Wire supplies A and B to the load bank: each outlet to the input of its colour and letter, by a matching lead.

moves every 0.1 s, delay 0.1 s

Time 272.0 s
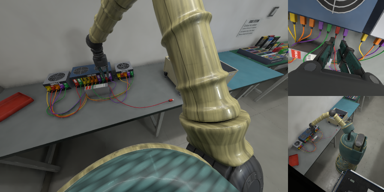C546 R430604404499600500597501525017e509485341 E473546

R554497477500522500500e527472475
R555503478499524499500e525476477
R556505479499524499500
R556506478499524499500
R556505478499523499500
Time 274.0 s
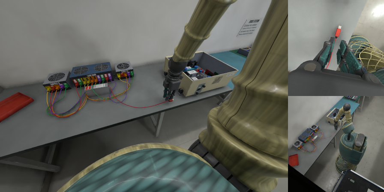C546 R542617358499600500529500404017e549454300 E473546

Re498501502
R500500500
hold
hold
hold
R499500500
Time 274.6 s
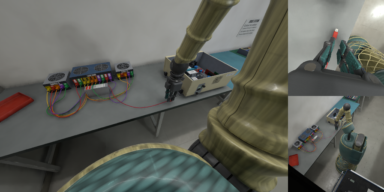C546 R544618357500600500529500404017e549454301 E473546

hold
hold
R499500500
hold
hold
R499503502500501500511
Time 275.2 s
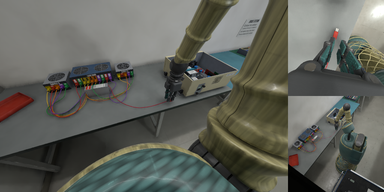C546 R544618357500600500529500404017e549454302 E473546

R499508504500502500500
R498514506
R498517506500502499500
R499515503
R499509501
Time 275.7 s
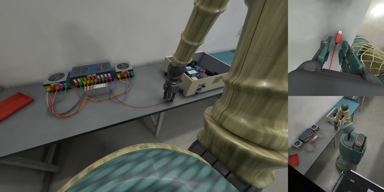C546 R543625360500600500526499403028e547457309 E473546

R500504500
hold
hold
hold
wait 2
R500499499
